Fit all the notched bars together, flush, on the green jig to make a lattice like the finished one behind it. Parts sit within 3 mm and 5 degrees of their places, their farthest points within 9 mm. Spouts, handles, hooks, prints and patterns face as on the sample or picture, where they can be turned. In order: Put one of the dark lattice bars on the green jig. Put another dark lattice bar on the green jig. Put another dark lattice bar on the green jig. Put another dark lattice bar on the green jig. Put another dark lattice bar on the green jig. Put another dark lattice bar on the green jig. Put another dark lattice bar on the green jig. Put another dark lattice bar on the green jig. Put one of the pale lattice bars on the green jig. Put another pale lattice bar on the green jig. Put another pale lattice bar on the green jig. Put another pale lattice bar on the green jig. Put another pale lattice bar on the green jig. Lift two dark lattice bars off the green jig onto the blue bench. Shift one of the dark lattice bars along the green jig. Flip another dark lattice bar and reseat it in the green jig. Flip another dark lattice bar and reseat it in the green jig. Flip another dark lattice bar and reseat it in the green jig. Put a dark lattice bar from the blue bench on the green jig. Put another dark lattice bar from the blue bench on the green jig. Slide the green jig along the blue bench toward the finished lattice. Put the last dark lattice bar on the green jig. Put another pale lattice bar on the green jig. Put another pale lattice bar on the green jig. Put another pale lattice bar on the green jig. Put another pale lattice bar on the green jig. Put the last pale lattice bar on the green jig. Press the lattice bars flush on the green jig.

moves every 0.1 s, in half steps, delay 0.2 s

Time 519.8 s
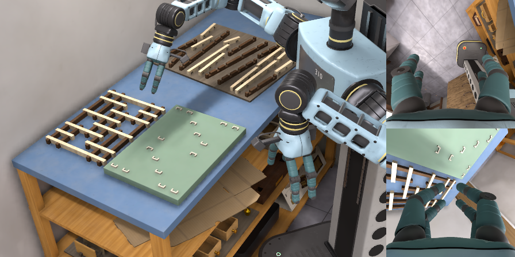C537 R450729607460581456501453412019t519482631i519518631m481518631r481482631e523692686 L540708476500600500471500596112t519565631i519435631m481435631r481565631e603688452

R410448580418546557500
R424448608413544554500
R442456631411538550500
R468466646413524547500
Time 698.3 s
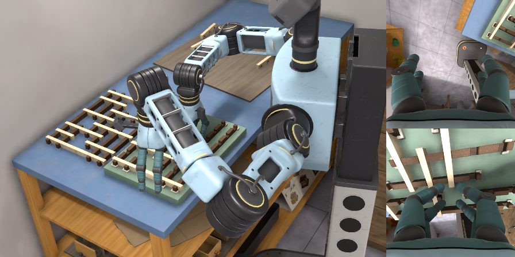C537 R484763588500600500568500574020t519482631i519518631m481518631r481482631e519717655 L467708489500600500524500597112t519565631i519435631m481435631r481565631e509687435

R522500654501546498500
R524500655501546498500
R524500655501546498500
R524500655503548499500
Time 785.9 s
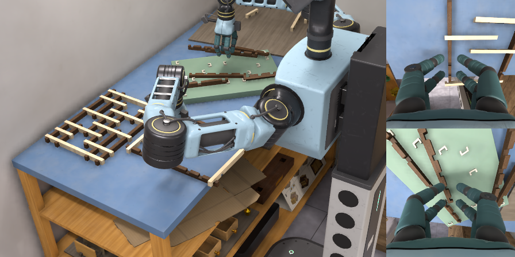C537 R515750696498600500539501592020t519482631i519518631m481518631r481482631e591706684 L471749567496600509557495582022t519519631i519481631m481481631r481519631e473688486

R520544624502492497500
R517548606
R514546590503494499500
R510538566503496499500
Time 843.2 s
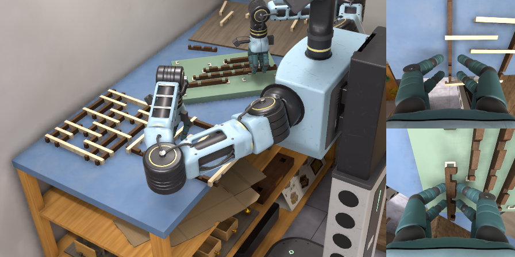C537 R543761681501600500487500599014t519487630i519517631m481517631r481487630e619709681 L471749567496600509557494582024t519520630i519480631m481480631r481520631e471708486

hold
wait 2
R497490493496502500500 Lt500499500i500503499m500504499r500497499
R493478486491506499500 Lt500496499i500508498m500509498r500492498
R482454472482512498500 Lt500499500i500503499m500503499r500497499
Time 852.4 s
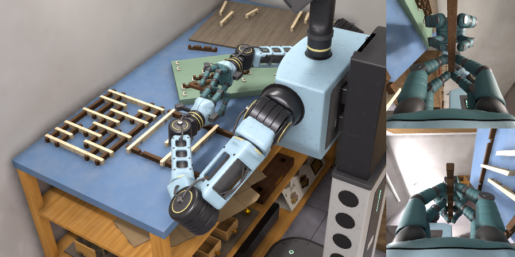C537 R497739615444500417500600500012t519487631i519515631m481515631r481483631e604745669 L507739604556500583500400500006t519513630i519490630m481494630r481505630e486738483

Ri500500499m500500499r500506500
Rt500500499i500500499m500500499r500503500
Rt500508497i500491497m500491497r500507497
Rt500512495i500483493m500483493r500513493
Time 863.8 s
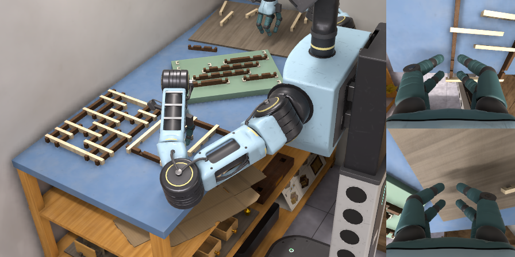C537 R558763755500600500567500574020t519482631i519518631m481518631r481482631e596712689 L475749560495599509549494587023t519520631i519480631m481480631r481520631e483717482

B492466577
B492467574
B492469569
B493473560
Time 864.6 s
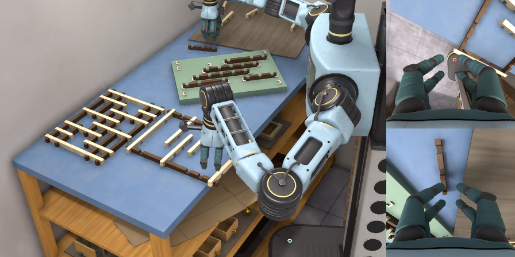C537 R501763752500600500533500594020t519482631i519518631m481518631r481482631e561712704 L498749540492599506512495599023t519520631i519480631m481480631r481520631e536717471

hold
hold
hold
hold
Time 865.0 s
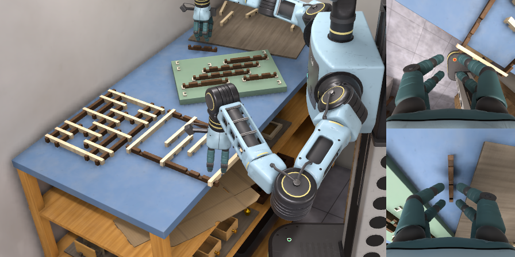C537 R496763750500600500530500595020t519482631i519518631m481518631r481482631e558712705 L501749538492599506509494599023t519520631i519480631m481480631r481520631e541717471

R504502498
R506508499
R508518498
R510526499
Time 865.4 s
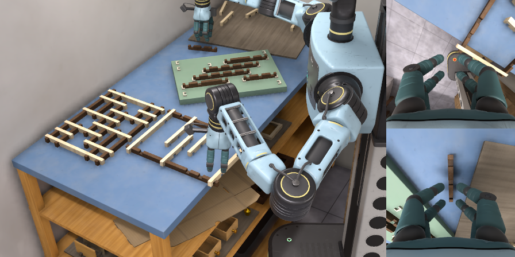C537 R496763750500600500530500595020t519482631i519518631m481518631r481482631e558712705 L501749538492599506509495599023t519520631i519480631m481480631r481520631e541717471

R510526499
R507524500
R506516499
hold
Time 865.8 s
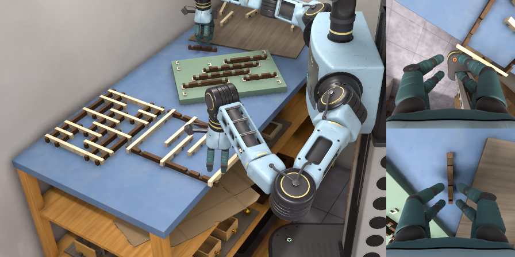C537 R497767750500600500530500595020t519482631i519518631m481518631r481482631e559713705 L501749538492599506509494599023t519520631i519480631m481480631r481520631e541717471

R504504498
hold
hold
hold
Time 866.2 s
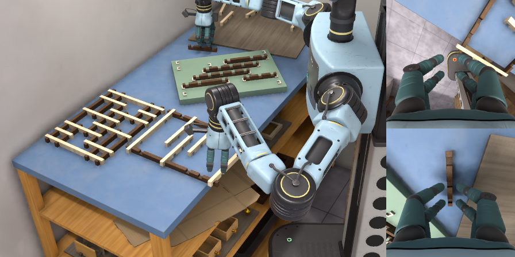C537 R497769750500600500530500595020t519482631i519518631m481518631r481482631e559714705 L501749538492599506509494599023t519520631i519480631m481480631r481520631e541717471

hold
hold
R502496497
hold
R502496497
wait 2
R498504496
R494512498
R491518499
R491522499
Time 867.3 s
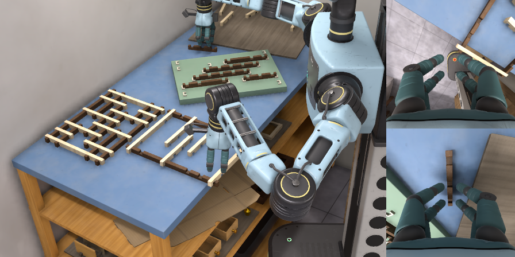C537 R497769750500600500530500595020t519482631i519518631m481518631r481482631e560714706 L501749538492599506509494599023t519520631i519480631m481480631r481520631e541717471

R494522498
R497522498
R500520500
R501518498
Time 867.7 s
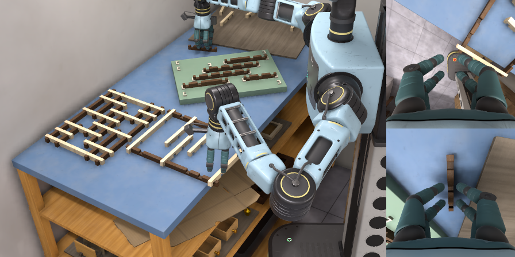C537 R496772750500600500530500595020t519482631i519518631m481518631r481482631e557715704 L501749538492599506509494599023t519520631i519480631m481480631r481520631e541717471

hold
hold
hold
Rt500505500i500495500m500495500r500505500
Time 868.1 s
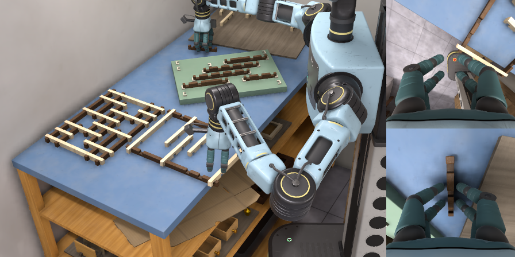C537 R495776750500600500530500595020t519482631i519518631m481518631r481482631e555716703 L501749538492599506509494599023t519520631i519480631m481480631r481520631e541717471

R502498497499500502500
Rt500505500i500495500m500495500
Rt500505500i500495500m500495500r500505500
Rt500505500i500495500m500495500r500505500
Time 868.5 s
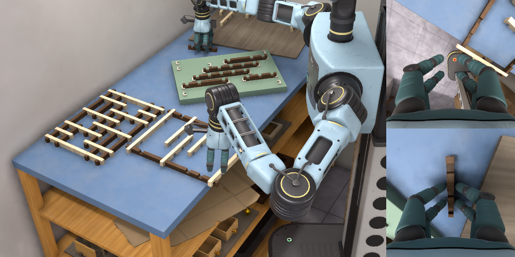C537 R495776750500600500530500595014t519485631i519515631m481515631r481485631e555716703 L501749538492599506509494599023t519520631i519480631m481480631r481520631e541717471

Rt500501500i500499500m500497500r500502500
Rt500505498i500492497m500492497r500507497
Rt500509495i500484492m500485492r500514493
R501498498t500513493i500479489m500480489r500519490
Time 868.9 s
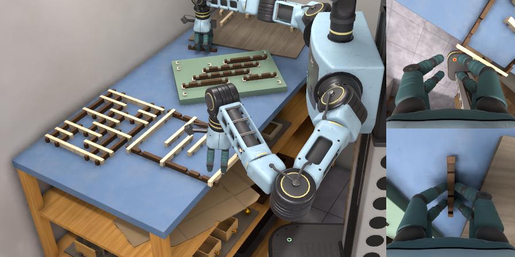C537 R495776750500600499530501595009t519488632i519513632m481513632r481487632e556716703 L501749538492599506509494599023t519520631i519480631m481480631r481520631e541717471

R503490499t500512494i500480490m500481490r500518491
R501478498i500481491
R503458495502498501500m500482491
R502440489
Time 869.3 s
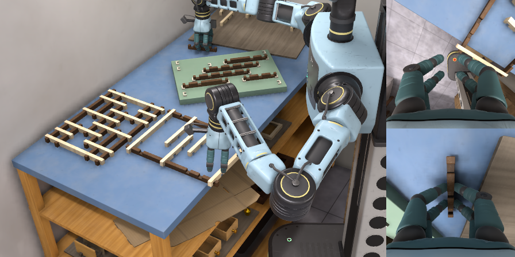C537 R495775750500600499530501595006t519489630i519511631m481511631r481489631e556716703 L501749538492599506509494599023t519520631i519480631m481480631r481520631e541717471

R498430473500492500500
R494432454500486500500
R489444424500478500500
R484460399500472500500
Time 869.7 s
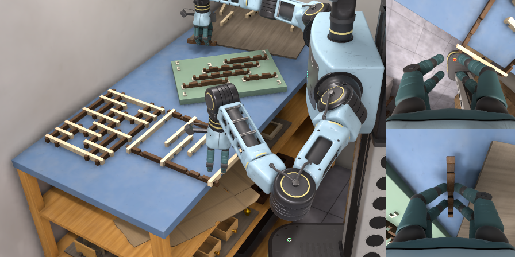C537 R495767748499600500528500596006t519489630i519511631m481511631r481489631e558714705 L501749538492599506509495599023t519520631i519480631m481480631r481520631e541717471

R481476378498466499500
R478486364498464499500
R479494363498462499500
R479498370498464499500
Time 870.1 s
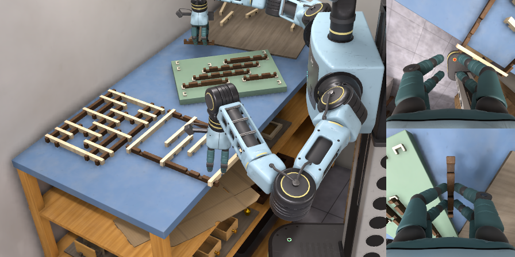C537 R492761734500600501513499599006t519489630i519511631m481511631r481489631e564713707 L501749538492599506509495599023t519520631i519480631m481480631r481520631e541717471

R484502388498468499500
R486506408497472501500
R489514431497480501500
R494522451497486501500
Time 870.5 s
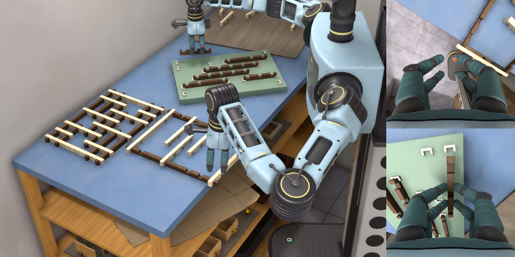C537 R488760715500600501495499600006t519489630i519511631m481511631r481489631e564714708 L501749538492599506509494599023t519520631i519480631m481480631r481520631e541717471

R496524469
R499522483
R500514493500498500500
R502508497500498500500
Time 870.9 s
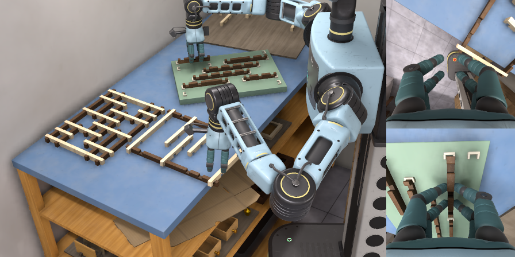C537 R487764707500600500487500599006t519489630i519511631m481511631r481489631e563715707 L501749538492599506509494599023t519520631i519480631m481480631r481520631e541717471

R501504498
hold
hold
hold
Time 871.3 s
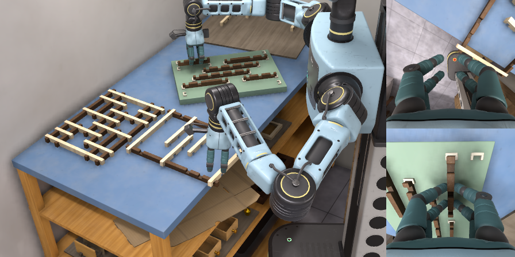C537 R487765707500600500486500599006t519489630i519511631m481511631r481489631e563716707 L501749538492599506509494599023t519520631i519480631m481480631r481520631e541717471

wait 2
R503504499
R503510502500498500500
R503514502
R502514501
R502514501
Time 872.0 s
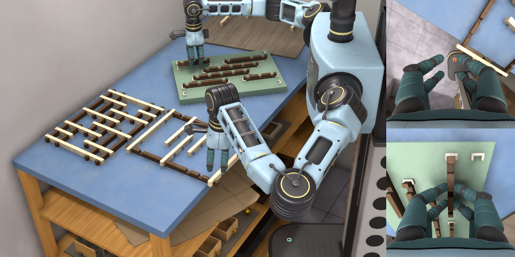C537 R487766707500600500486500599006t519489630i519511631m481511631r481489631e563716707 L501749538492599506509494599023t519520631i519480631m481480631r481520631e541717471

R501512498
R501510498
R501506498t500508497i500486494m500486494r500514494
Rt500503499i500495498m500495498r500505498
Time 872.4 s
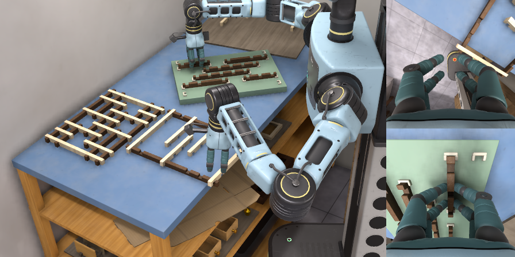C537 R487769707500600500485500599006t519489630i519511631m481511631r481489631e563717706 L501749538492599506509494599023t519520631i519480631m481480631r481520631e541717471

Rt500499500i500501500m500501500r500499500
Rt500497500i500503500m500503500r500497500
R503500499t500495500i500504500m500505500r500495500
hold
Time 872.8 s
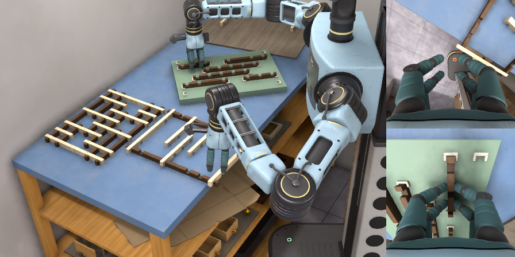C537 R487770707500600500485500599008t519488631i519513631m481512631r481488631e563717706 L501749538492599506509494599023t519520631i519480631m481480631r481520631e541717471

Rt500498500r500498500
Ri500502500
Ri500502500m500502500
hold
Ri500501500
hold
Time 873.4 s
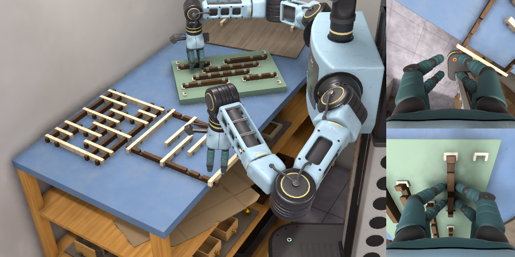C537 R487770707500600500485500599017t519484631i519517631m481517631r481483631e563717706 L501749538492599506509494599023t519520631i519480631m481480631r481520631e541717471

hold
Rm500499500
hold
hold
R502500501
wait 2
Rr500500499
hold
Rm500501500
R501498498 L501500498m500501500r500499500
R501488498r500500501 L499504494498500499500t500496499i500506499m500507498r500493498
R501476498 L495512490498502496500t500498500i500502500m500502500r500498500
R503456495t500499500r500499501 L491524480495502492500t500495499i500507498m500508498r500492498
R505440489i500501500m500501500 L487536473494504491500t500501501i500499501m500499501r500501501
R506442468500502500500 L483544468492504490500
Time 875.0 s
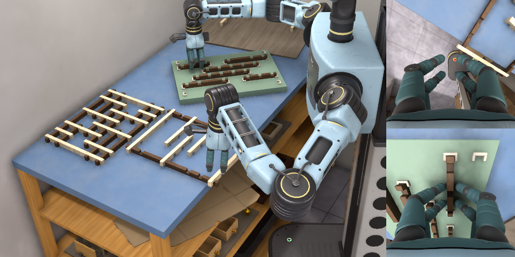C537 R487769707500600500485500599017t519484631i519517631m481517631r481483631e563717706 L500750538492600506509495599018t519517630i519483630m481483630r481517630e541717471

R510454444500504500500t500499500r500499500 L483544470492504490500
R513470409500506500500 L487536475t500501500
R519484381500508500500 L492524483496502495500m500499500
R523492360500510500500 L496514488r500501500
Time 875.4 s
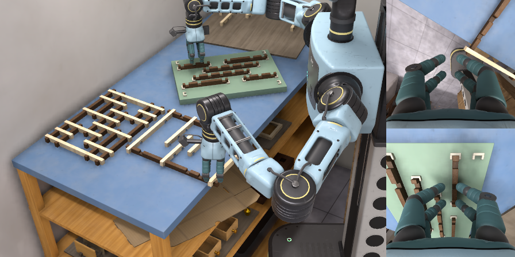C537 R487760703500600500486500599019t519483631i519518631m481517631r481483631e563715707 L498756533498600502511498599019t519518631i519483631m481483631r481517631e542718471

R523498349498510499500
R524498344498510499500
R525500343498510499500
R523498341498510499500 L502500501
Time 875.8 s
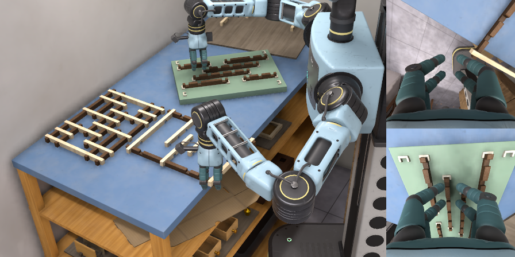C537 R490758684499600501490499600019t519482631i519518631m481517631r481482631e562716706 L497759531500600501511499599020t519518631i519482631m481482631r481518631e542719471

R523500341498512499500
R523498341497512501500e434508458
R525498343497510501500e429496452
R525498343497510501500e425484450
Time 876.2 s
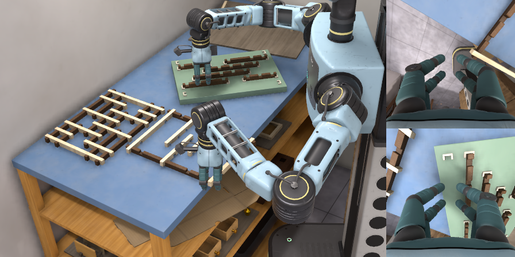C537 R493759660500600501496499600019t519482631i519518631m481518631r481482631e555721701 L497759531500600500511500599020t519518631i519482631m481482631r481518631e542719471

R525498343498510499500e419486437
R525500343498510499500e417484426
R524498344498510499500e417486414
R525500345498510499500e420476406
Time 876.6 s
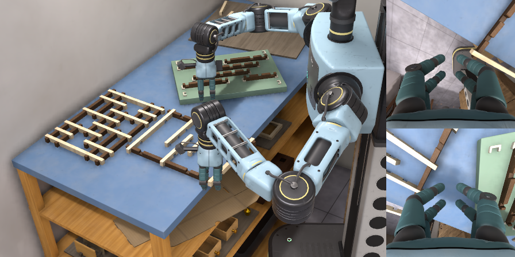C537 R496759635499600501502499600019t519482631i519518631m481518631r481482631e543720693 L497759531500600500511500599020t519518631i519482631m481482631r481518631e542719471

R524498347498510499500e427482399
R524500354498510499500
R521498364497510501500
R520500384497508501500
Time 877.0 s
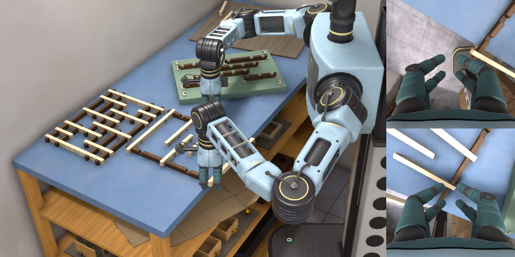C537 R500759611500600501507499600019t519482631i519518631m481518631r481482631e530717679 L497759531500600500511500599020t519518631i519482631m481482631r481518631e542719471

R517500404499506502500
R513502432499504502500
R509504453499504502500
hold
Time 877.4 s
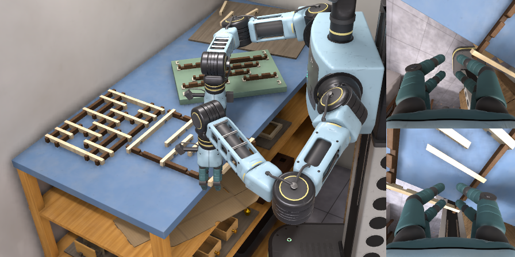C537 R502759592500600501512499599019t519482631i519518631m481518631r481482631e523717663 L497760531500600501511499599020t519518631i519482631m481482631r481518631e542719471

hold
hold
hold
hold
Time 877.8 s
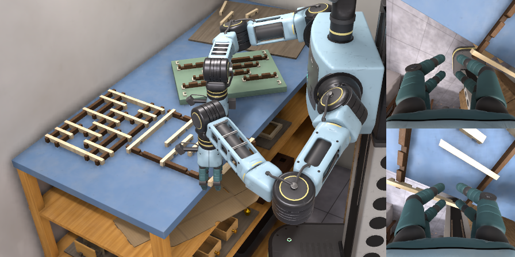C537 R503759586500600501513499599019t519482631i519518631m481518631r481482631e522717658 L497760531500600501511499599020t519518631i519482631m481482631r481518631e542719471

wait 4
B500501496
B502504486
B504509471
R501500503 B505513455
B507516442
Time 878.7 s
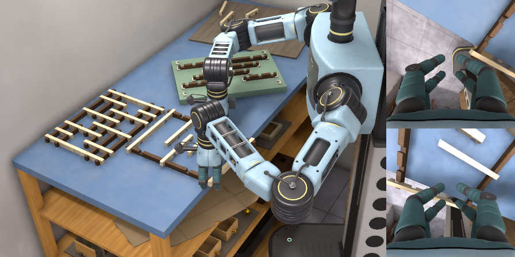C537 R503759586500600500515500599019t519482631i519518631m481518631r481482631e523717659 L496759532500600501513499599020t519518631i519482631m481482631r481518631e540719471

B508519433
B509521427
B509522425
B510521426
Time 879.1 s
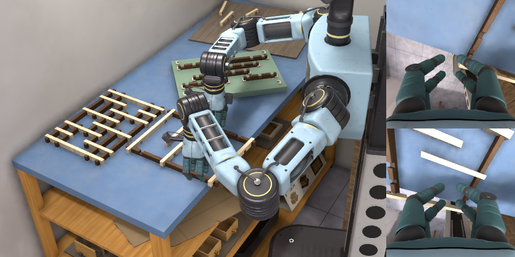C537 R501759596500600500530500595019t519482631i519518631m481518631r481482631e532717664 L485759543500600501528499596020t519518631i519482631m481482631r481518631e520719476

B509519431
B508517439
B506514451
B504510465
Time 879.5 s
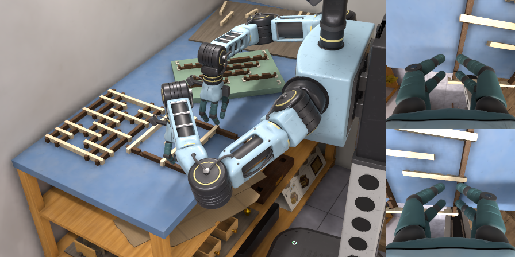C537 R501759608500600500550500587019t519482631i519518631m481518631r481482631e546717669 L474760559501600501548499588020t519518631i519482631m481482631r481518631e494719487

B502505481
hold
hold
hold
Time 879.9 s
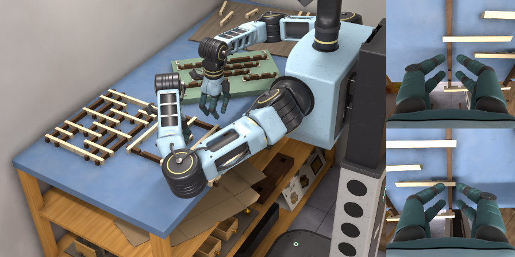C537 R502759614500600500559500581019t519482631i519518631m481518631r481482631e553717670 L470760569501600500557499582020t519518631i519482631m481482631r481518631e482719495

hold
hold
R503504499t500499500i500501500m500502500r500499500 L503502499t500501500i500499500m500499500r500501500
R503508499 L503508499
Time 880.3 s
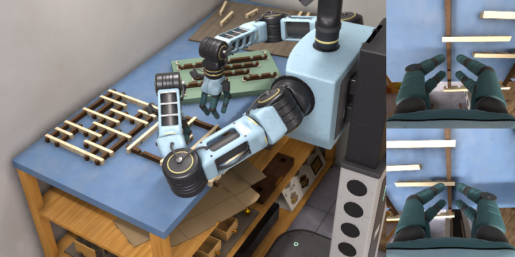C537 R502759615500600500559500581019t519482631i519518631m481518631r481482631e553717670 L471759569500600500557499582020t519518631i519482631m481482631r481518631e482719495

R501520498 L504518498
R501532498 L502530497i500499500
R499540497 L502536497
R499542497 L502538497499498502500
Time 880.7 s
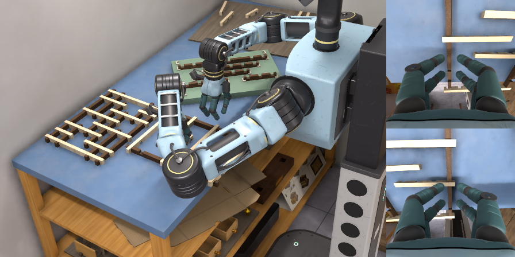C537 R502761614500600500559500581021t519481631i519519631m481519631r481481631e553717670 L471761569501600500557499582021t519519631i519482631m481481631r481519631e482719495

R499536497500498500500 L504534498
R501528498 L504526498
R501518498 L504516498
R503510499 L503510499
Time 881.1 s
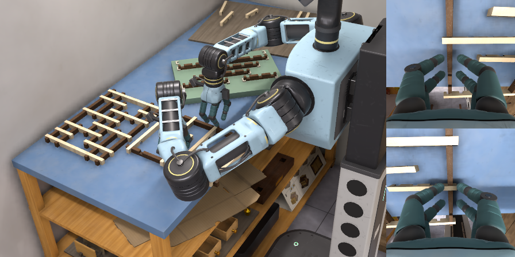C537 R502767614500600500559499581021t519481631i519519631m481519631r481481631e553720669 L470767569500600500557500583022t519519631i519481631m481481631r481519631e483721494

hold
hold
hold
hold
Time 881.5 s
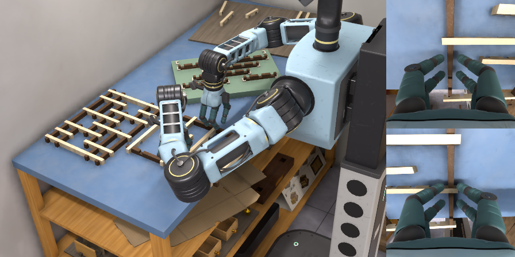C537 R501769614500600501558500581021t519481631i519519631m481519631r481481631e554721669 L471769568500600500556500583022t519519631i519481631m481481631r481519631e483721493

hold
hold
L502496501
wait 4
R502510501 L503510499
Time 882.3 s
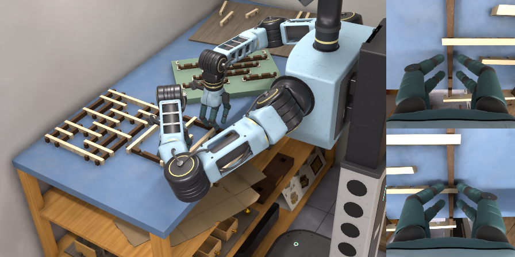C537 R502769614500600500558500581021t519481631i519519631m481519631r481481631e554721669 L470769568500600500556500583022t519519631i519481631m481481631r481519631e483721493

R503520502497500501500 L503520499
R503530502 L503530499
R503532502 L502530501500502500500
R502528501 L503528502
R502522501 L502520501
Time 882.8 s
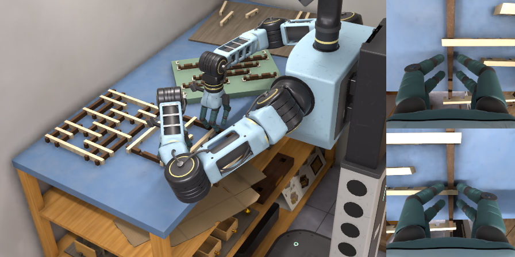C537 R502772614500600500558500581021t519481631i519519631m481519631r481481631e554722669 L470771568500600500556500583022t519519631i519481631m481481631r481519631e484722493

R503514499 L503512499
hold
L503502499
Rt500504500i500496500m500496500r500505500 Lt500495500i500506500m500505500r500494500
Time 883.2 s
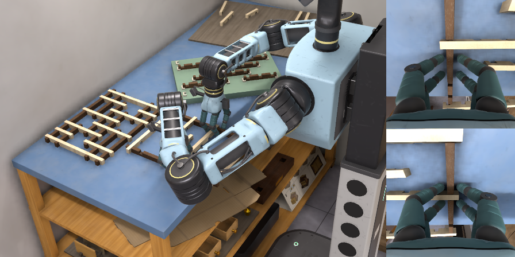C537 R502776614500600499558501581021t519481631i519519631m481519631r481481631e555724669 L470775568500600500557500582022t519519631i519481631m481481631r481519631e484723493

hold
Rt500504500i500496500 Lt500495500m500505500
Rt500504500i500496500m500496500r500505500 Lt500495500i500506500m500505500r500494500
Rt500504500i500496500m500496500r500505500 Lt500495500i500506500m500505500r500494500
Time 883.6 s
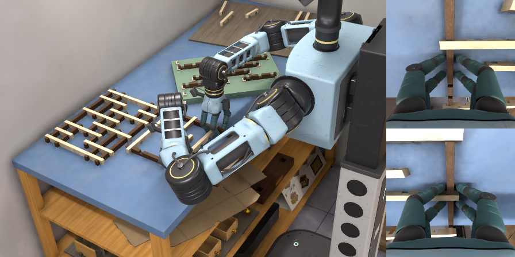C537 R502776614500600499558501581017t519484631i519517631m481517631r481484631e555724669 L470775568500600500557500582015t519516631i519484631m481484631r481515631e484723493

Rt500504500i500496500r500505500 Lt500495500i500501500m500505500r500499500
Rt500504500i500501500m500496500r500501500 Lt500496498i500508497m500507497r500492497
Rt500504498i500493497m500494498r500507497 Lt500489494i500520490m500519491r500481490
Rt500511495i500481491m500482492r500519491 Lt500482490i500530482m500529483r500470483
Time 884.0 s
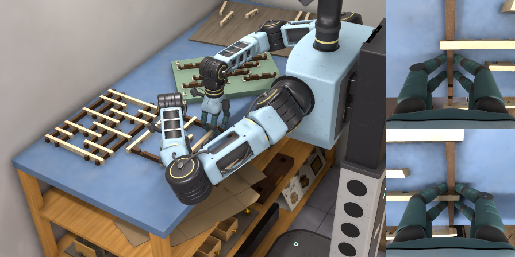C537 R502776614500600499558501581009t519488631i519514631m481514631r481488632e555724669 L471775568500600500557500582009t519512632i519487632m481487632r481513632e484723493

Rt500517490i500471483m500472484r500528483 Lt500480489i500531480m500530481r500469480
Rt500518490i500470482m500471482r500529482 Lt500481490i500531481r500470481
Ri500471483
Rm500472483
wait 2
